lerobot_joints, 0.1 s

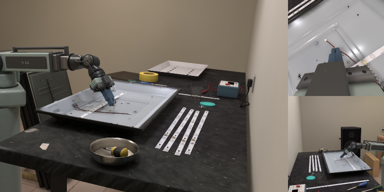R joints 51 96 16 27 -15 -56 25, 445 -557 51, 25 -64 -73, -94 -33 -4, 3. Camera -118 -1798 433, 49 84 -24, 87 -49 7
{"j1.pos": 50.9, "j2.pos": 96.4, "j3.pos": 15.9, "j4.pos": 27.5, "j5.pos": -14.5, "j6.pos": -55.6, "j7.pos": 24.6, "grip.pos": 3}

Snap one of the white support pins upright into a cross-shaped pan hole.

{"j1.pos": 50.5, "j2.pos": 95.4, "j3.pos": 14.4, "j4.pos": 25.9, "j5.pos": -16.6, "j6.pos": -54.0, "j7.pos": 24.5, "grip.pos": 0}
